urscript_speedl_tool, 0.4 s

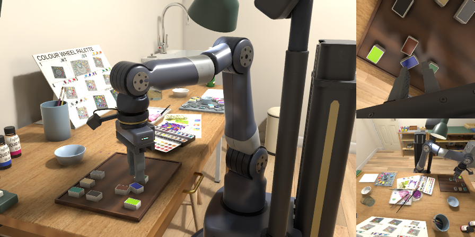R -99 353 656, 1 100 1, -52 0 85, 24. Base. Camera 402, 0 32 95, 100 1 0

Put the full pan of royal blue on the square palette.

speedl(in_tool([0.013, -0.019, 0.000, 0.02, 0.01, -0.44]), a=5)
rq_move(199)
set_base([0.000, 0.000, 0.000])
